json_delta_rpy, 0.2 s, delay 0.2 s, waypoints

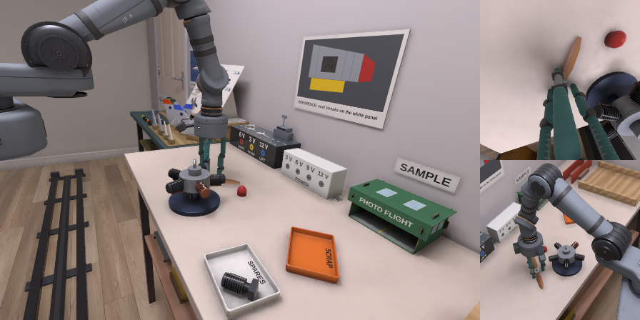R 535 -158 816, -1 0 -100, 0 -100 0, 47. Base. Camera 20 -674 1155, 74 57 -36, 63 -77 6

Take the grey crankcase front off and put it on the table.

{"arm": {"position": {"x": 0.2, "y": 0.2, "z": 12.2}, "rotation": {"roll": 0.0, "pitch": 0.0, "yaw": 0.9}, "grip": 0.41}, "base": {"forward": 0.0, "left": 0.1, "turn_left": 0.0}}
